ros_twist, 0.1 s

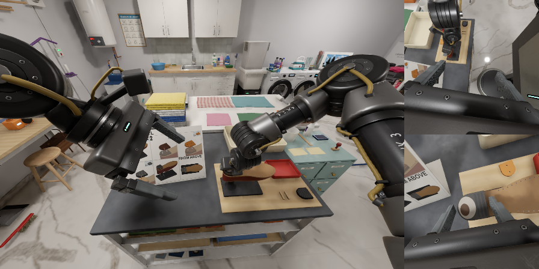R 530 -153 174, 51 0 -86, 1 -100 1, 74. L 313 41 465, 11 -65 -75, -98 6 -20, 110. Base. Camera 137 -4 664, 80 -4 -60, -5 -100 0

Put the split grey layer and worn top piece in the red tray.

right_twist: {linear: {x: 0.000, y: 0.000, z: 0.000}, angular: {x: 0.00, y: 0.00, z: 0.00}}
right_gripper: {position: 0.074}
left_twist: {linear: {x: 0.000, y: 0.000, z: 0.000}, angular: {x: 0.00, y: 0.00, z: 0.00}}
left_gripper: {position: 0.110}
cmd_vel: {linear: {x: 0.000, y: 0.000}, angular: {z: 0.00}}
